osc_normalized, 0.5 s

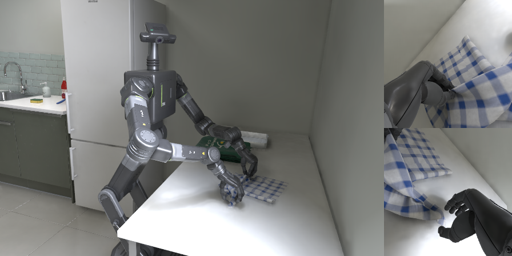R 469 -206 840, -1 0 -100, 97 26 0, 39, tips 15 20 125, 21 74 125, 5 74 125, -13 75 122, -28 77 109. L 516 37 852, 3 -1 -100, -96 26 -3, 0, tips 14 -36 126, 21 -50 125, 3 -51 126, -12 -47 121, -28 -49 109. Base. Camera 629 -1311 1450, -29 92 -26, 95 31 4

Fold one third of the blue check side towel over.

[0.011, 0.018, -0.108, 0.002, 0.004, 0.165, 0.19, 0.000, 0.000, 0.000, 0.000, 0.000, 0.000, 0.000, 0.000, 0.000, 0.000, 0.000, 0.000, 0.000, 0.000, 0.000, 0.000, 0.000, 0.000, 0.000, 0.000, 0.000, 1.00, 0.000, 0.000, 0.000, 0.000, 0.000, 0.000, 0.000, 0.000, 0.000, 0.000, 0.000, 0.000, 0.000, 0.000, 0.000, 0.000, 0.000, 0.000]
